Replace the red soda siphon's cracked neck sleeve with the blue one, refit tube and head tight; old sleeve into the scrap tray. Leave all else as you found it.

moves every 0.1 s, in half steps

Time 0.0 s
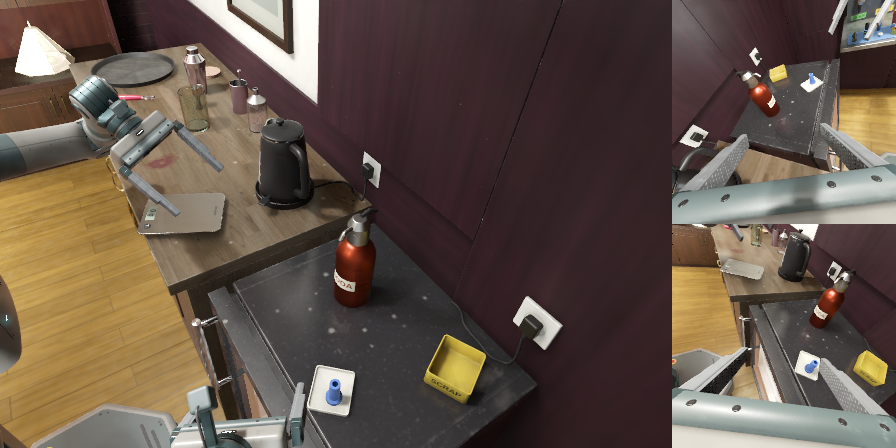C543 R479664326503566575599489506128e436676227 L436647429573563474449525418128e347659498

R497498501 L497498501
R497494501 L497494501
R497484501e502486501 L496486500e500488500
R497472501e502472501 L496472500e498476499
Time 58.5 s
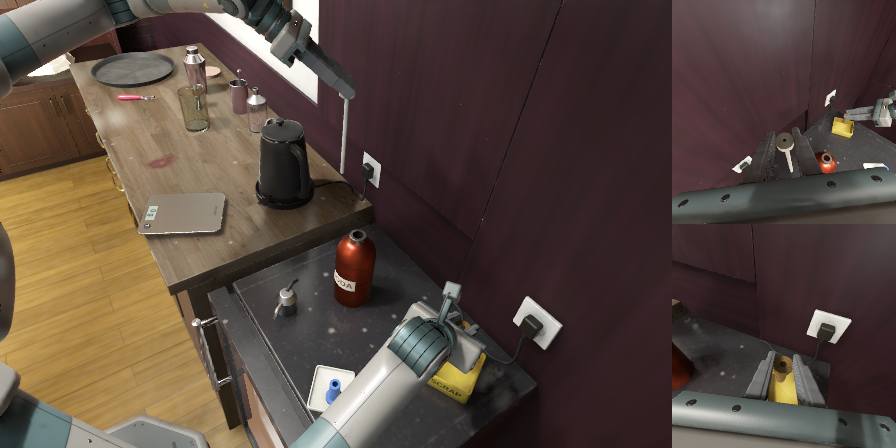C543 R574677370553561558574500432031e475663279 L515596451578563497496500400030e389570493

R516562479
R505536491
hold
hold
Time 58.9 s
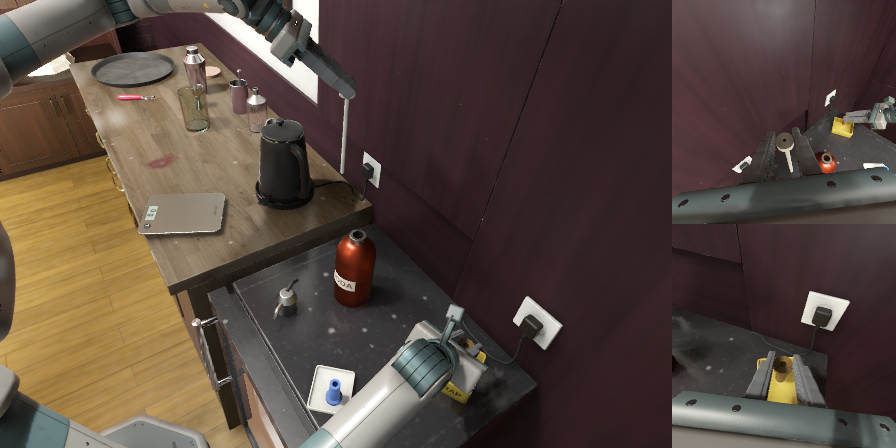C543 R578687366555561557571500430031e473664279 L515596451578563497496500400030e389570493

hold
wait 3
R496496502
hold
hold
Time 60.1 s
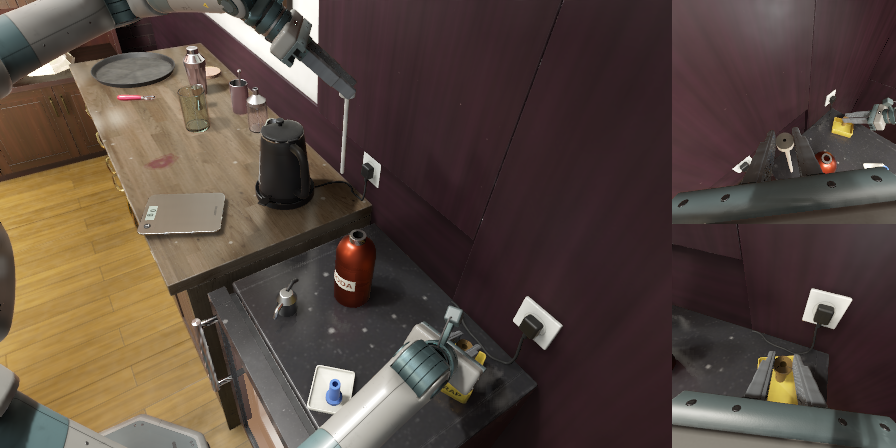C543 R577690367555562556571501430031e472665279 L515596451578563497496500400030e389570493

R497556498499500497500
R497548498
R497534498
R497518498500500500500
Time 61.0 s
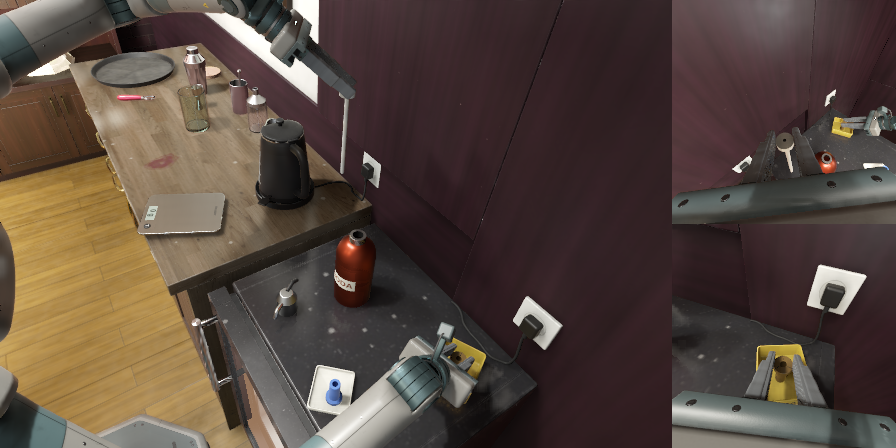C543 R577700366555561556571500430031e470666280 L515596451578563497496500400030e389570493

hold
hold
hold
R495488497
R491470492
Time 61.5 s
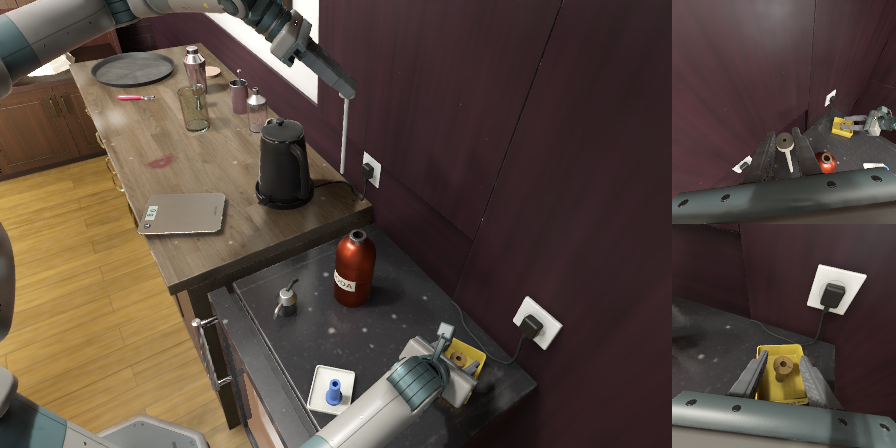C543 R577700366555561556571500430056e470666280 L515596451578563497496500400030e389570493

R473452482501500498500
R448438470504498498500
R422444460506496497500
R398462453508494493500
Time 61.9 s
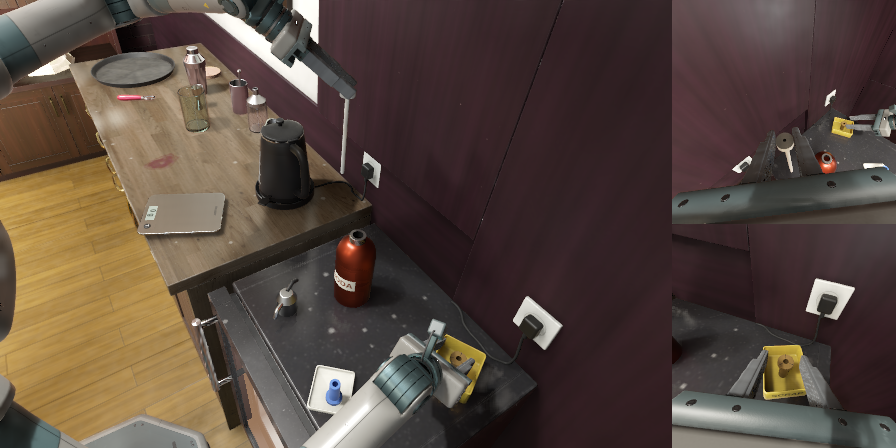C543 R570691362556560558572500430056e466668272 L515596451578563497496500400030e389570493

R382482453509492492500
R376492452512490491500e400528413
R373494453512490491500e397522414
R374496451512490491500
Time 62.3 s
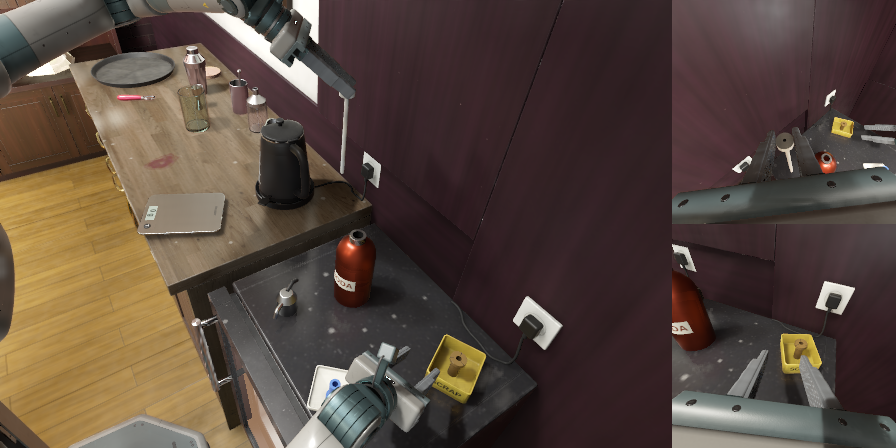C543 R549688354556553564575500434056e449673257 L515596451578563497496500400030e389570493

R373500453511492493500
R375506454511492493500
R376512452509492492500
R377520453509492492500
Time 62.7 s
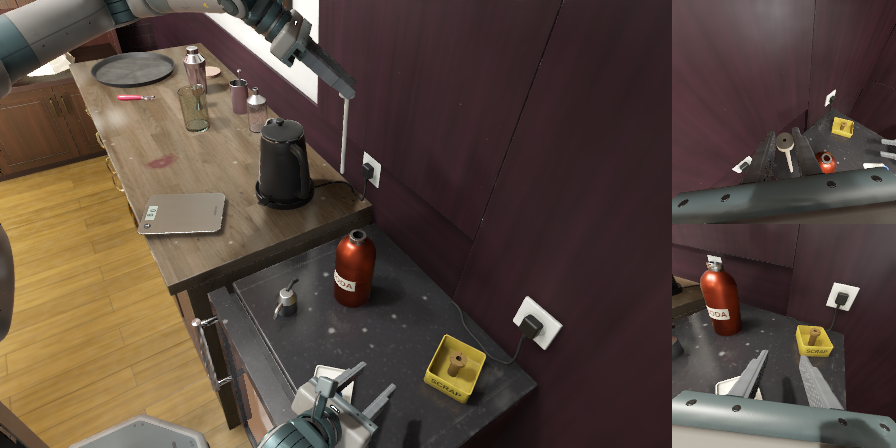C543 R528690346555547569578500438056e429674242 L515596451578563497496500400030e389570493

R381526455509492492500
R387532456508494493500
R402532462507494495500e422462435
R425528471506496497500e446466449
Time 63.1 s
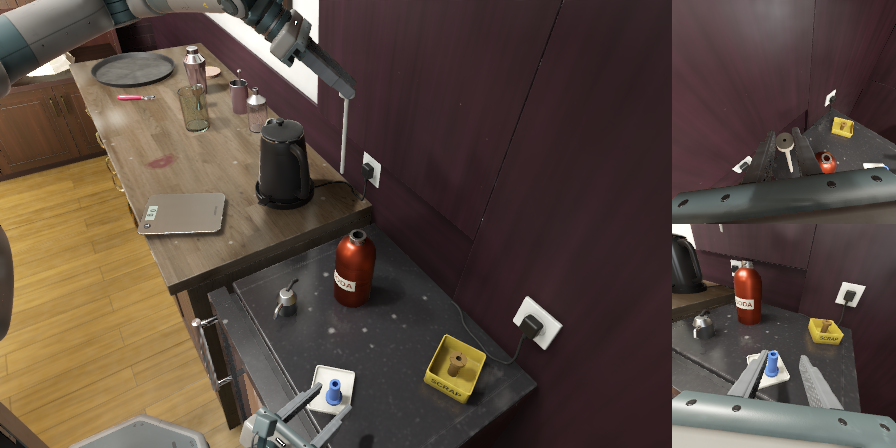C543 R508695338554541573581500441056e411669229 L515596451578563497496500400030e389570493

R451518481
R475510491501498498500
hold
hold
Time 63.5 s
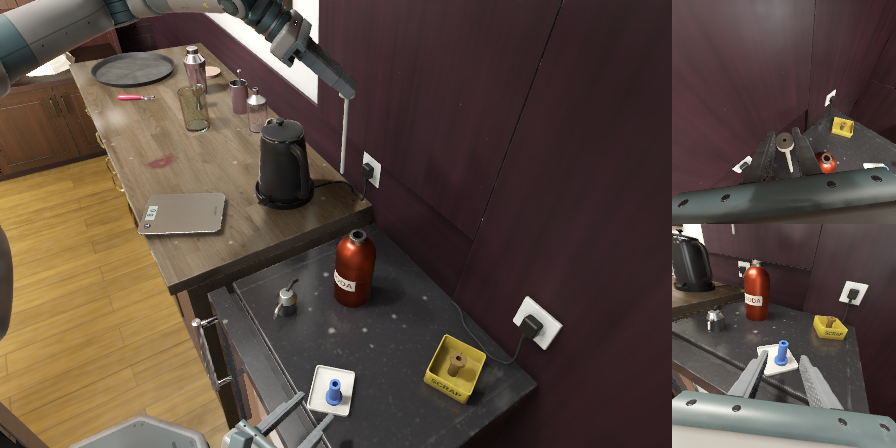C543 R502697336554539575581500442056e406666225 L515596451578563497496500400030e389570493

hold
hold
R506510513500500500484
R516526528
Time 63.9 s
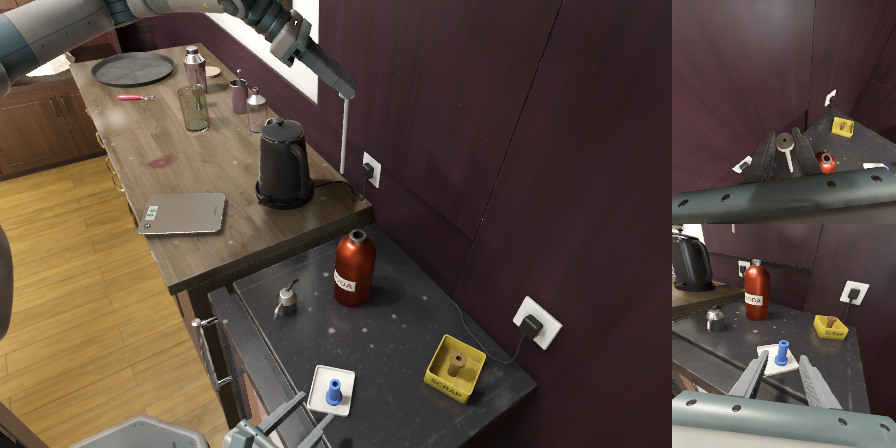C543 R503698337553539575581500442041e407666225 L515596451578563497496500400030e389570493

R528542544
R534550554
R533544551
R526534543
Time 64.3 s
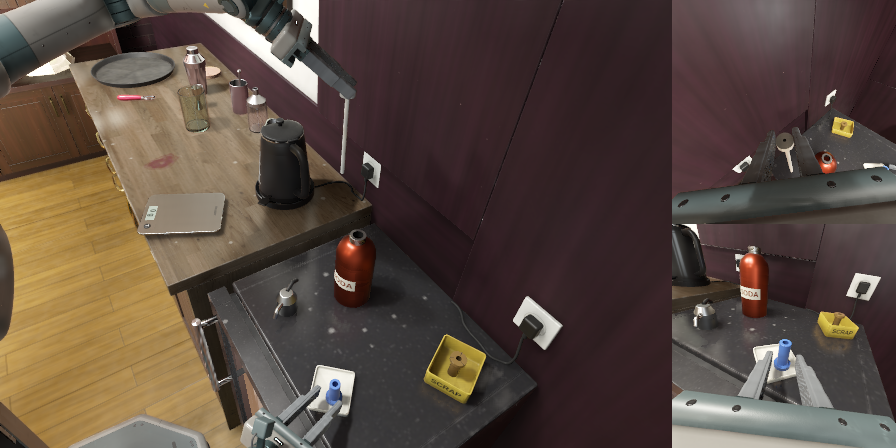C543 R509706346553539575581500442040e412672234 L515596451578563497496500400030e389570493

R521522533
R516516528
R512508519
hold
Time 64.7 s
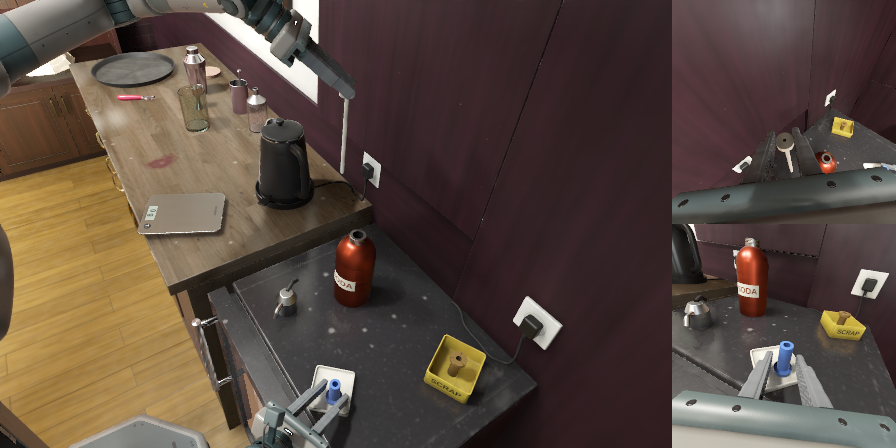C543 R512709350553539575581500442040e415675240 L515596451578563497496500400030e389570493

hold
R498498499
hold
hold
R498498499500500500460
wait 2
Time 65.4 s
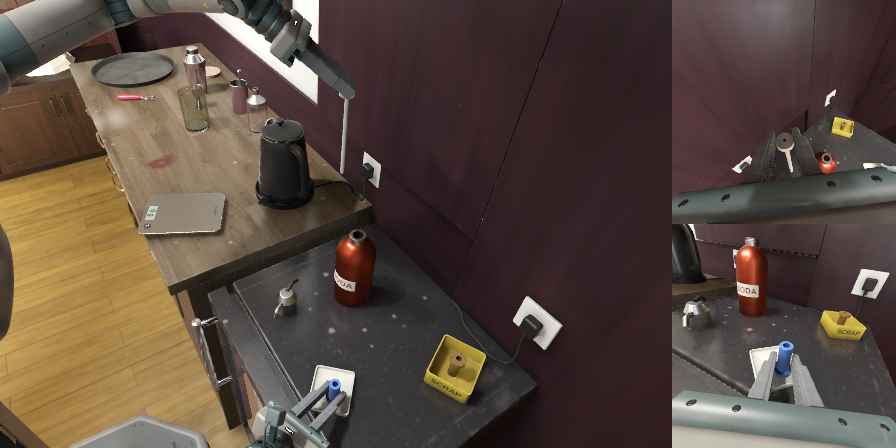C543 R512709351553539575581500442021e416675240 L515596451578563497496500400030e389570493

hold
R498486499
R498466499
R498444503505500503500e505498499
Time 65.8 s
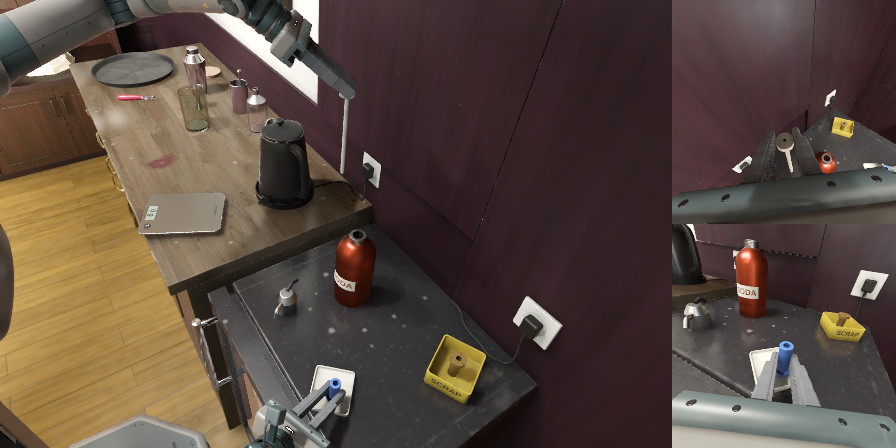C543 R512708351553539575581500442020e415675240 L515596451578563497496500400030e389570493

R497428510512500511500e514498499
R500422516520502521500e522498501
R500428523527502529500
R500436528529502533500
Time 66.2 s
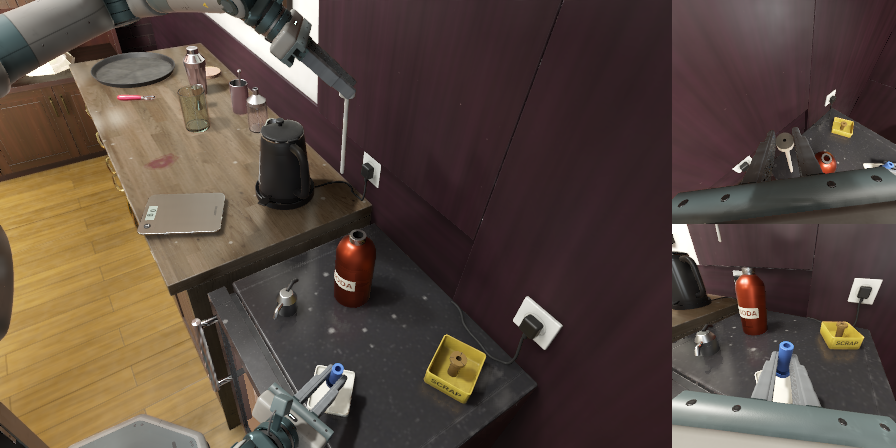C543 R512695353550537578580514442020e418675240 L515596451578563497496500400030e389570493

R500442528531502534500
R500444528532502537500
R499446530532500537500
R501446531531500538500
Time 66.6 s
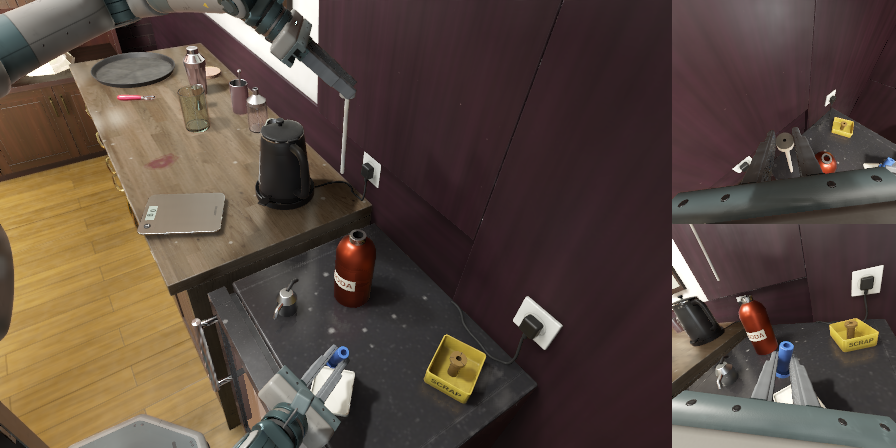C543 R512686358543532584573542446020e422675243 L515596451578563497496500400030e389570493

R501448531529500537500
R501450531528500539500
R499450530528500539500
R500452528526500540500
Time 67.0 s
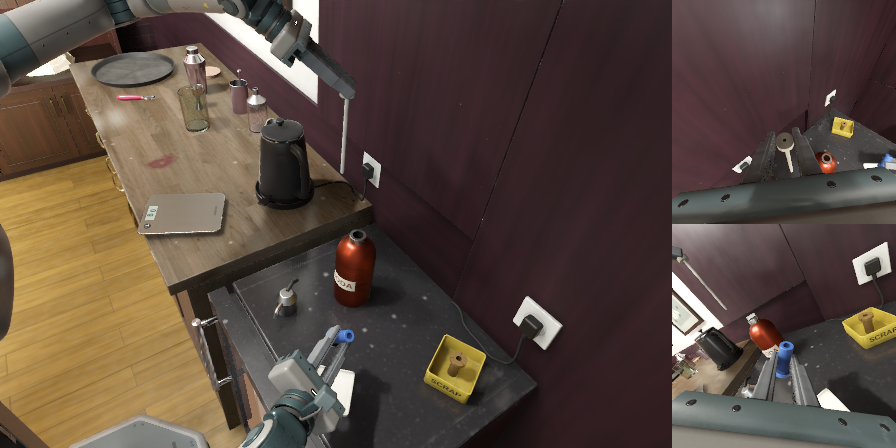C543 R513677364537526589561566456020e426677248 L515596451578563497496500400030e389570493

R502452529526500540500
R501454531526500540500
R500458532525500542500
R501460531525498542500
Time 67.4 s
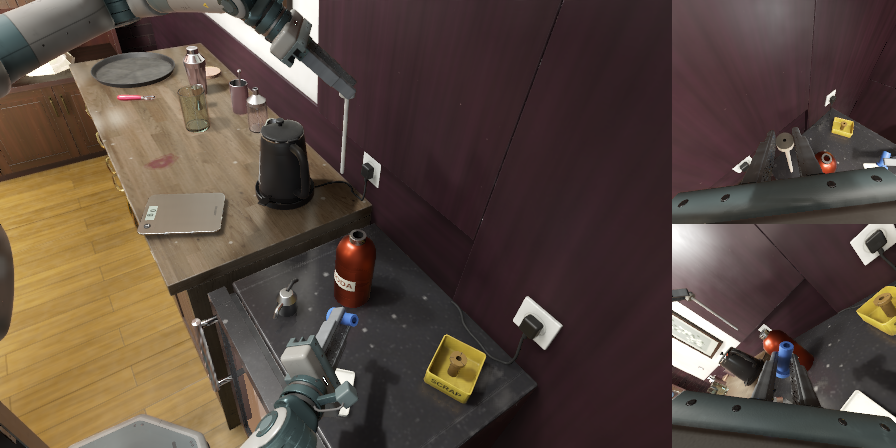C543 R513670369531521593542585467020e429679254 L515596451578563497496500400030e389570493

R503460532522498542500
R503460532522498542500
R503464532521500544500
R502466533521500544500
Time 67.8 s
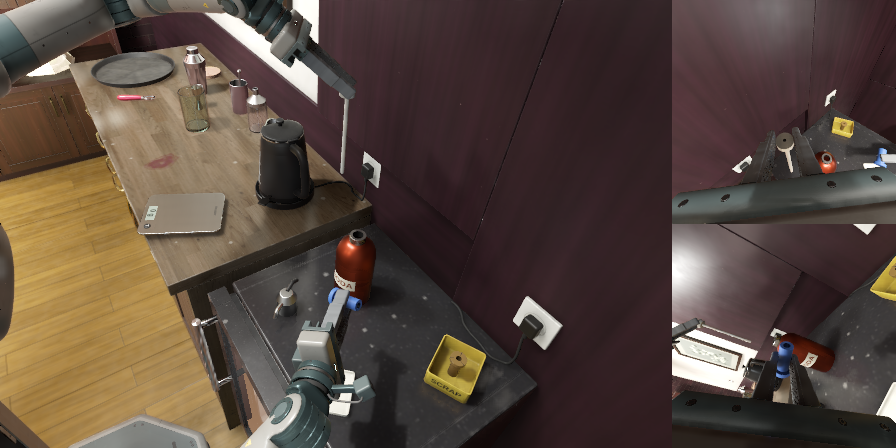C543 R514663375525516595518596480020e433680261 L515596451578563497496500400030e389570493

R502468533521498544500
R503468534520498541500
R503472534519498543500
R502474536519500543500
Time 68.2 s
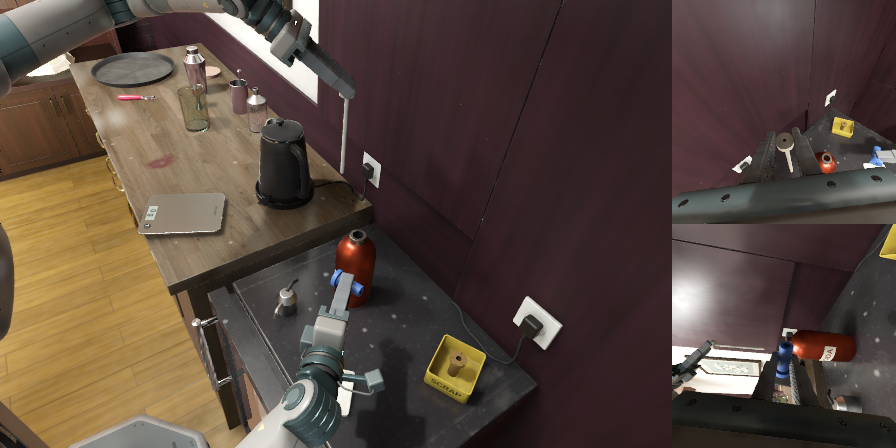C543 R515658381521510597492599492020e436681268 L515596451578563497496500400030e389570493

R502474536518498545500
R502476536518498545500
R505478535518498545500
R504480537518498545500
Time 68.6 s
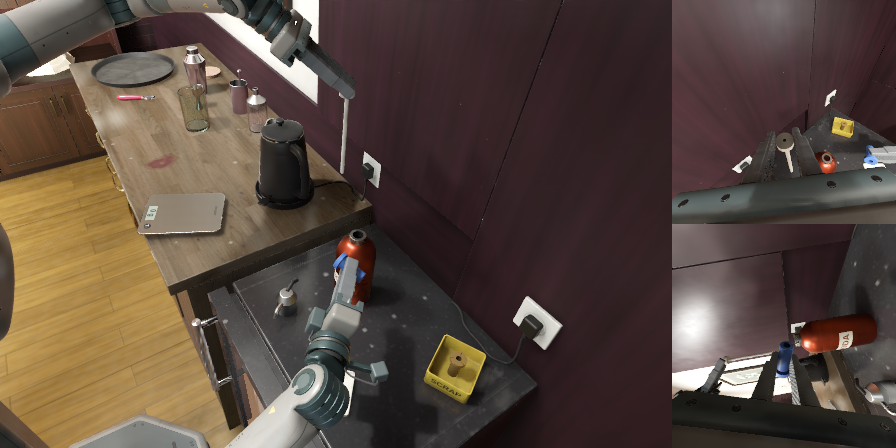C543 R516655387518504598466594502020e438682276 L515596451578563497496500400030e389570493

R504482537518498545500
R503484539516498544500
R506486538516498544500
R506484538516498544500
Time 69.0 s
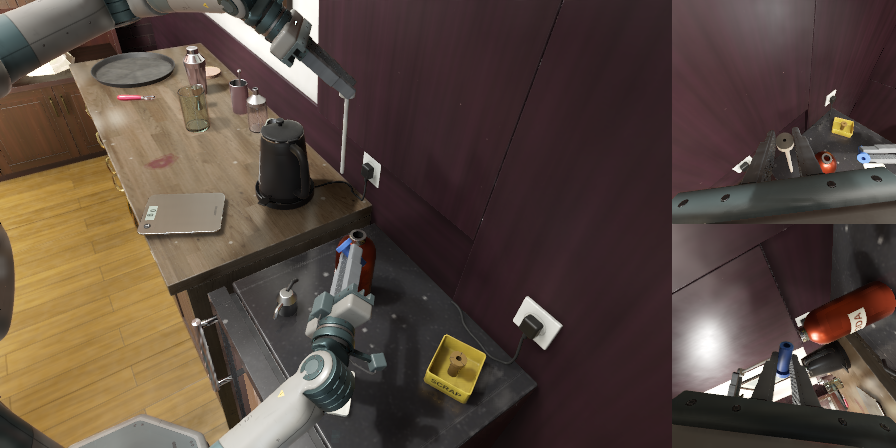C543 R517652394517499599442581511020e439682284 L515596451578563497496500400030e389570493

R506488538517498547500
R505488540517498547500
R507490541515496546500
R507492541516496544500
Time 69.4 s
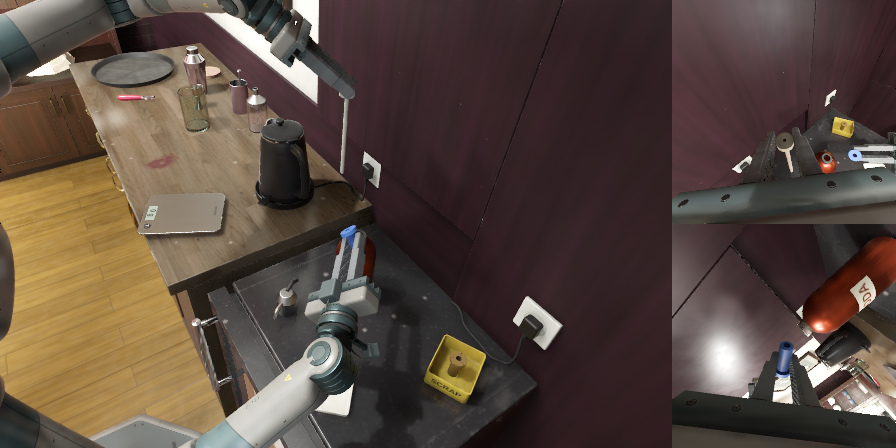C543 R518650401516493598422560517020e439682292 L515596451578563497496500400030e389570493

R507492541516496544500
R507492541518496545500
R507494541516496544500
R507496541515496546500
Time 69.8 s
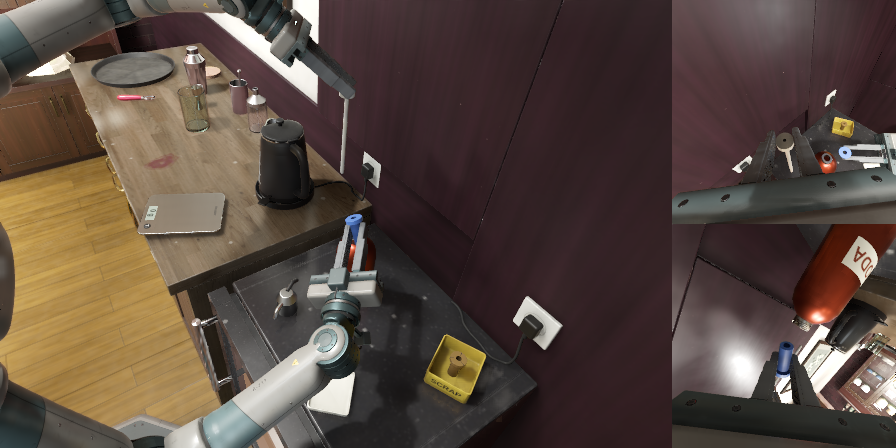C543 R520649408516488598410539520020e439682301 L515596451578563497496500400030e389570493

R508494542515494546500e499492557
R508498539515494543500e499492555
R508504539513496537500e499492550
R506514533511498529500
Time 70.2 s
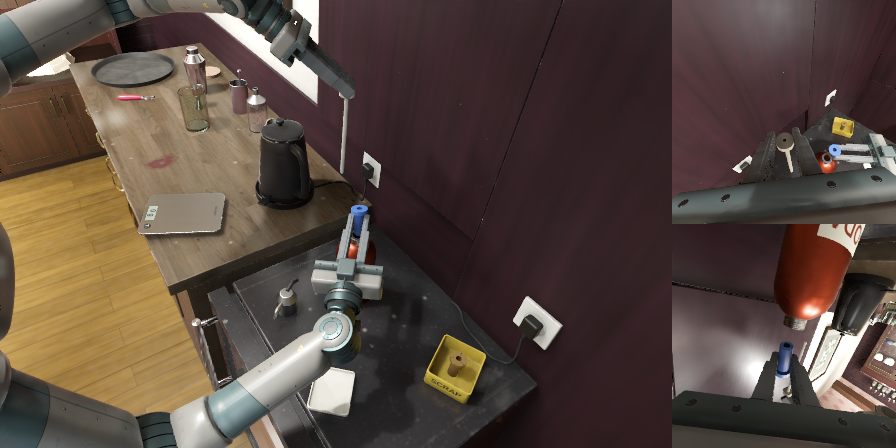C543 R522650416517483597402509519020e438681310 L515596451578563497496500400030e389570493

R503522527
R502524517504500509500
hold
hold
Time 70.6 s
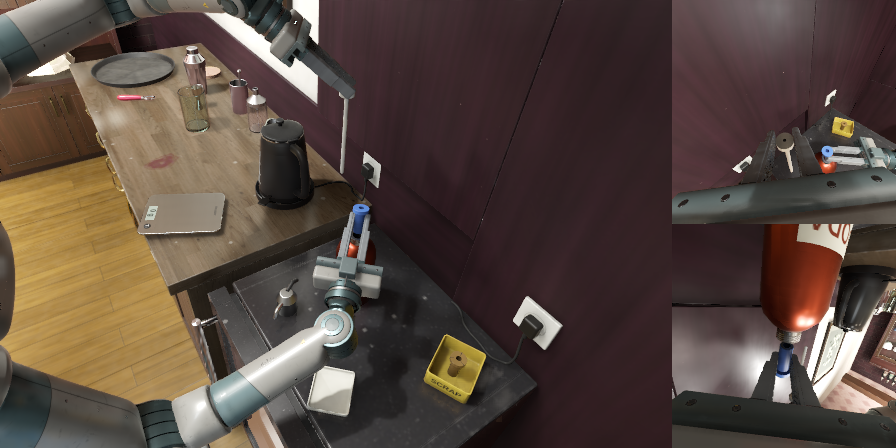C543 R522653421518481596402500518020e437680313 L515596451578563497496500400030e389570493

hold
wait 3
R500498496
R501498494
hold
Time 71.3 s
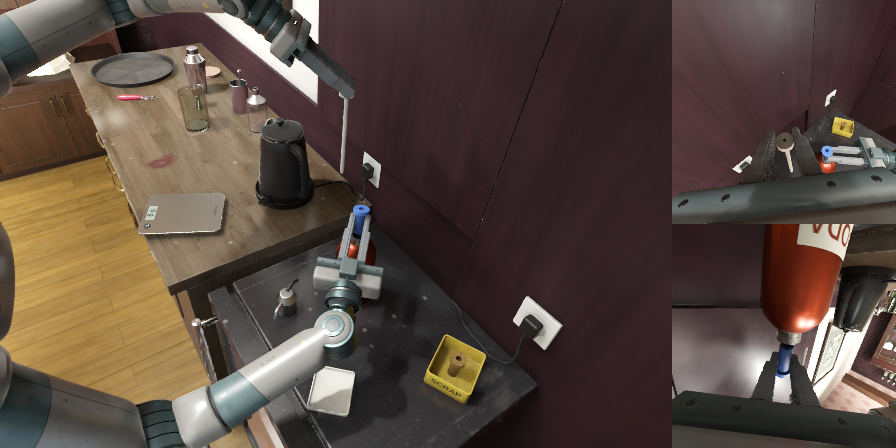C543 R523653420518481597402500518020e437680313 L515596451578563497496500400030e389570493

hold
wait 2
R497504498
R497510498
R497512498
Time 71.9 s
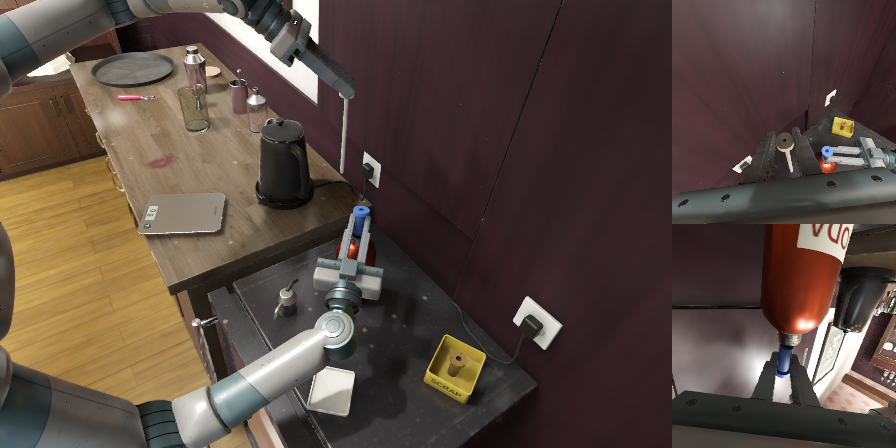C543 R522654420518481597402500518020e437681313 L515596451578563497496500400030e389570493

R498510499
R499506502
R500504504501500498500 L500498493
R499504502505500499500 L505498480
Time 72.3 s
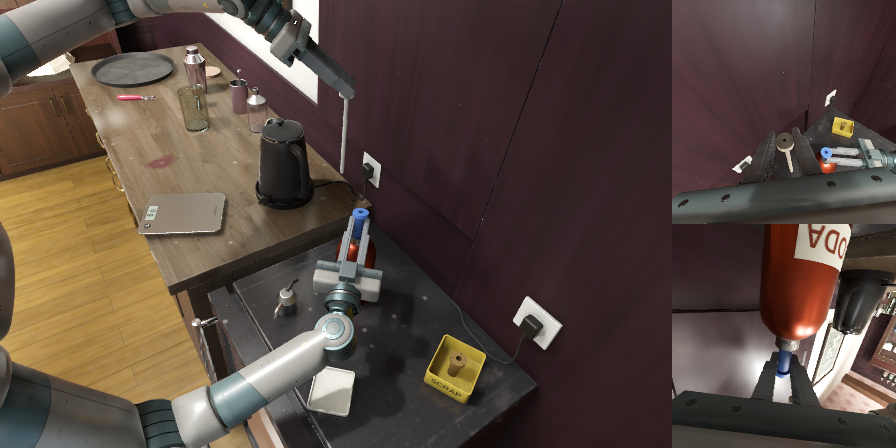C543 R522656421518481597402500518020e437680314 L515596451578563497496500400030e389570493

R499504497508500498500 L509498459
R499506495511500497500 L519498430
R500504493514500499500 L526498406e565490468
R499502490520500498500 L531498389e577488459
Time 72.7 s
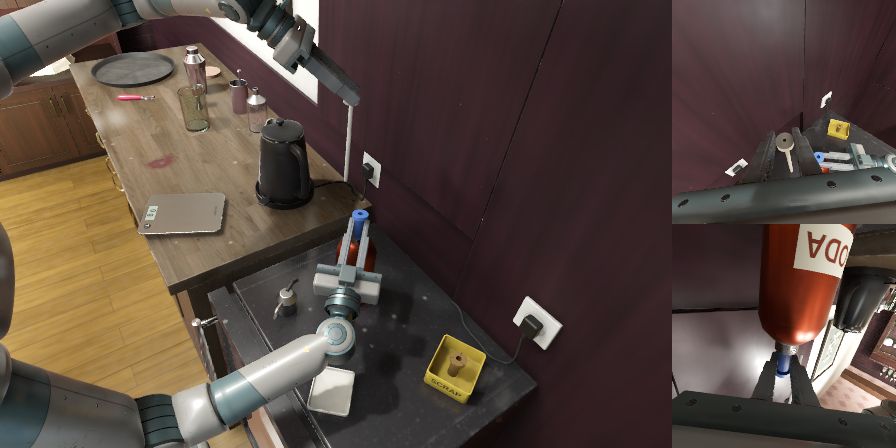C543 R522657421517475595402501518020e435680316 L517596442578563497496500400030e395569490

R498502487523500497500 L532498380e583488451
R497502489524500495500 L530498388e579492451
R497500489518500497500 L524498401e567494455
R497498494511500497500 L517506429498500499500e549502466
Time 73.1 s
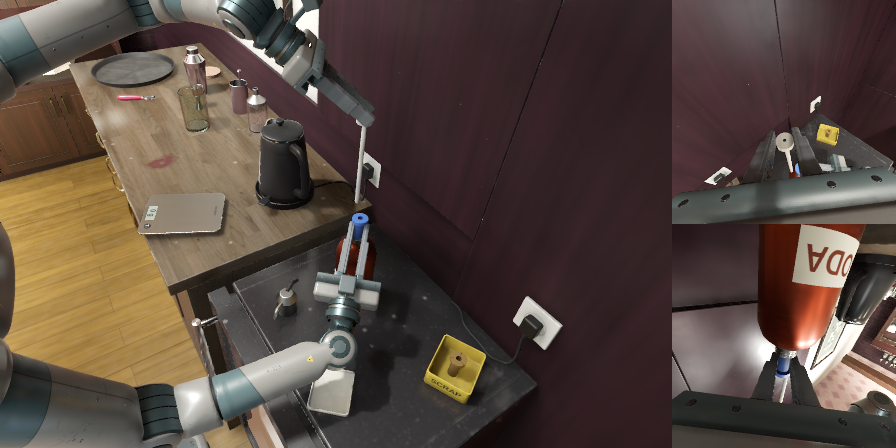C543 R522658419517464592402500518020e434679321 L522596425578563497496500400030e409567482

L510512455
L503512479
hold
hold
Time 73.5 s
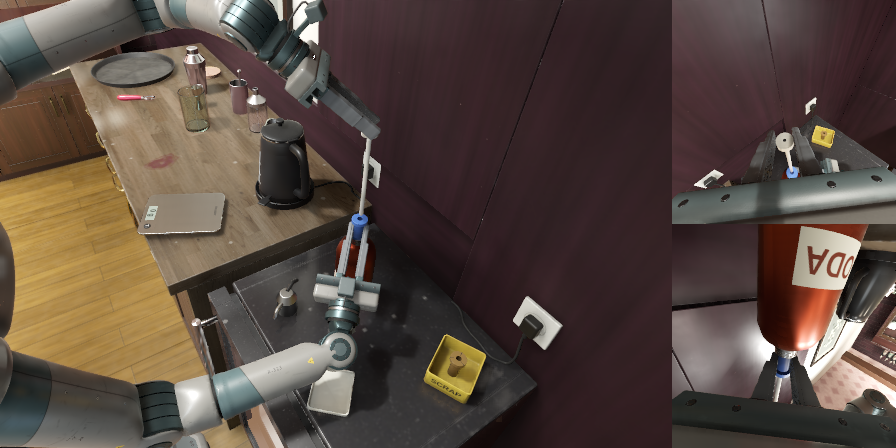C543 R522658419516461591402501518020e434679321 L525598418578563497496499400030e412568479

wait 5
R498498499
hold
hold
L498500496
L498504496
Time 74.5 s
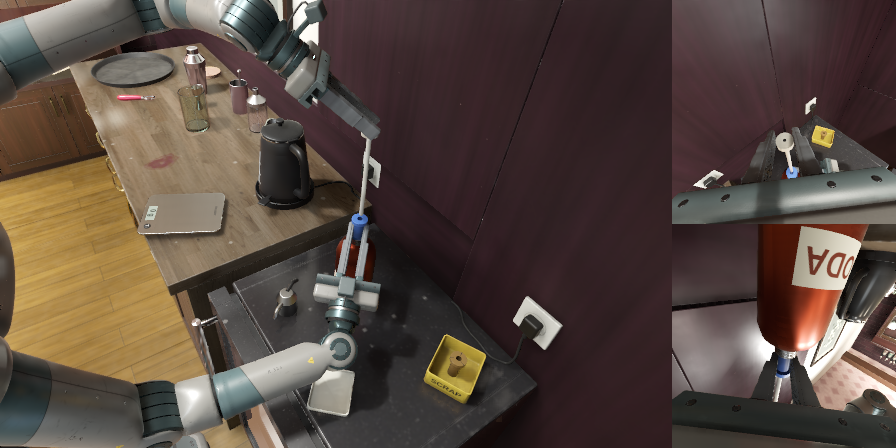C543 R522658419516461591402501518020e434679321 L525598418578563496496499400030e412568479

L498508496
L497510498
L497512498
L497512498
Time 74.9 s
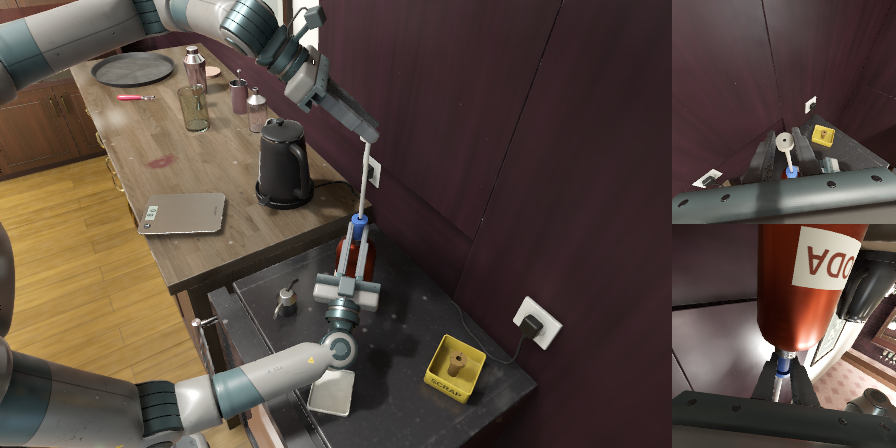C543 R522658419516461591402501518020e434679321 L524601418578563496496499400030e412569479

L498512496
L498510496
L498508496
hold
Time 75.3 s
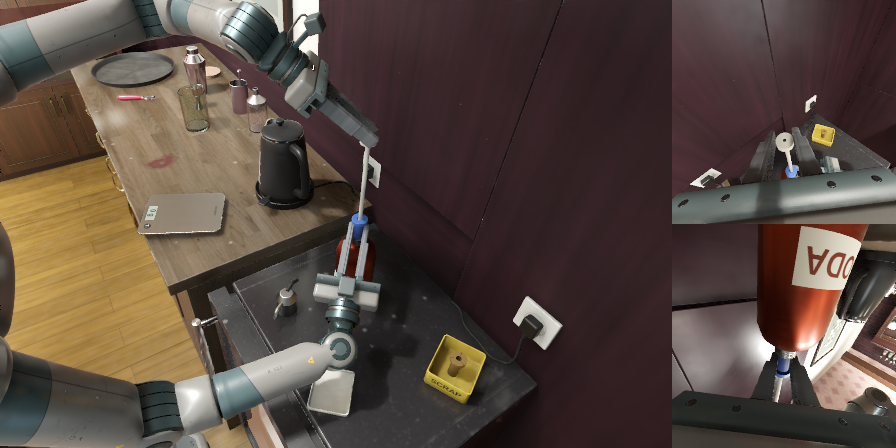C543 R522658419516461591402501518020e434679321 L524603417578563497496499400030e412570479

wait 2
L498498499
hold
L498508499
L498526496
L498550496
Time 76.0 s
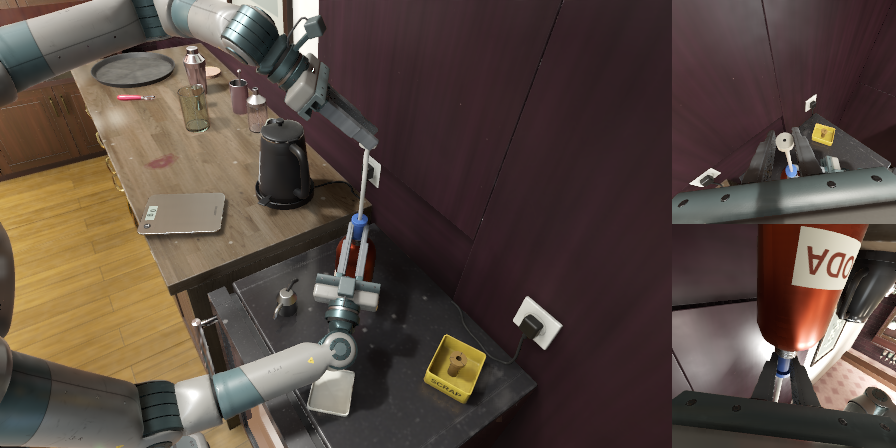C543 R522658419516461591402501518020e434679321 L524604417578563496496499400030e412572480

R498498499 L499574497e501548503
L498592499e503554502
L498600499
L497602498
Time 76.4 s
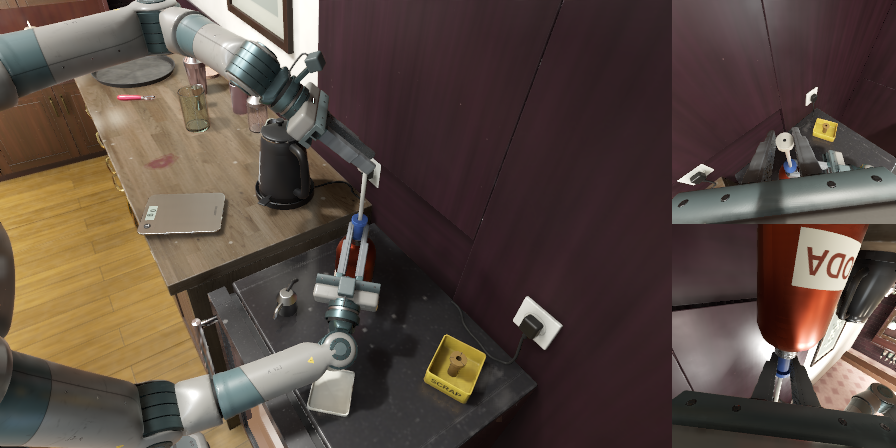C543 R522658419516461591402501518020e434679321 L524619418578563496496499400030e412581480

L497602498
L497602498e499568495
L498600496
L498588496
